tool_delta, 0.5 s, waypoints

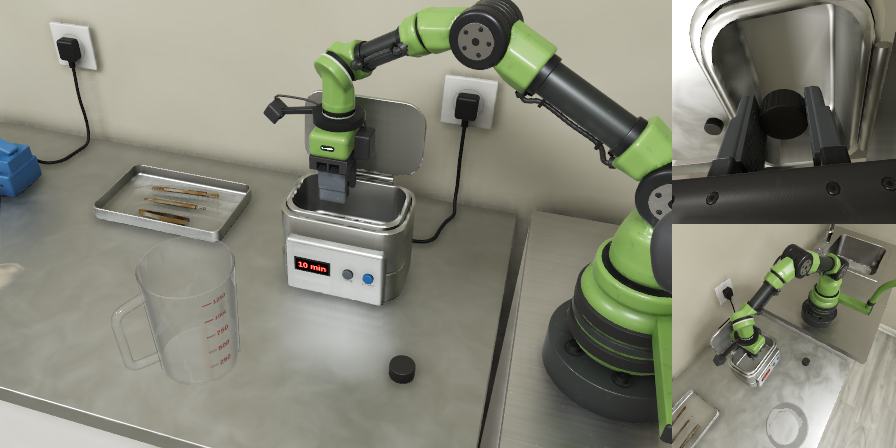R 6 530 800, 0 100 -1, 30 1 95, 33. Camera 1573, 0 60 80, 100 -1 0

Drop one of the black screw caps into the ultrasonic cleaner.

R502507566500501500513
